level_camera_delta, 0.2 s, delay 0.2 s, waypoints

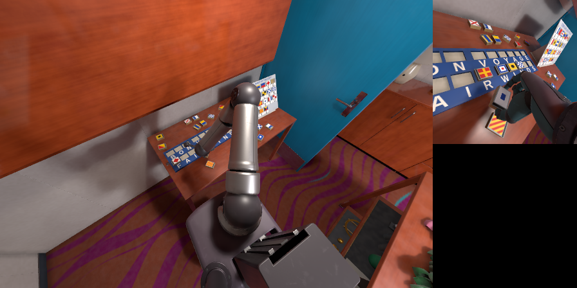R -69 814 529, -5 100 1, 26 1 97, 33, tips 15 14 124, 15 80 125, 6 45 63, -10 42 56, -22 42 51. Base. Camera 901, 0 81 59, 100 0 0

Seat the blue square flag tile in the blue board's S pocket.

R580500610502528504485t501514498i501487499m500500501r500499501l501499501 B500500500
